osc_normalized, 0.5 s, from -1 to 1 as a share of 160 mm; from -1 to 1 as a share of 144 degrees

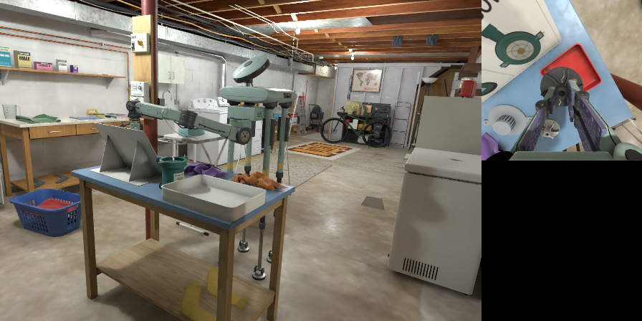R 615 -501 110, -1 1 -100, -60 -80 0, 20. Base. Camera 1850 999 478, -83 -50 -22, -53 85 5

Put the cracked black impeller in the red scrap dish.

[-0.023, -0.131, -0.033, 0.000, 0.000, 0.000, 1.00, 0.000, 0.000, 0.000]
